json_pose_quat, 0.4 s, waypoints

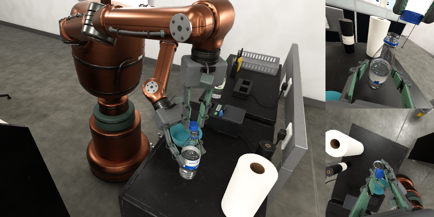R 775 -327 1067, 0 0 -100, -68 -74 0, 30. L 778 -311 910, 84 -28 -47, -31 -95 0, 77. Camera 958 -736 1423, -47 66 -59, 79 61 4
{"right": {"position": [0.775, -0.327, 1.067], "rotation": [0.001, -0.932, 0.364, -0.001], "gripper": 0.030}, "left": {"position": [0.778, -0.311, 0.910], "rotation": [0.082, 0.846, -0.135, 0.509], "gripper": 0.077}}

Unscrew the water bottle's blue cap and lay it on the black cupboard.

{"right": {"position": [0.755, -0.401, 1.022], "rotation": [0.001, -0.932, 0.364, 0.000], "gripper": 0.024}, "left": {"position": [0.756, -0.305, 0.921], "rotation": [0.082, 0.845, -0.135, 0.510], "gripper": 0.100}}
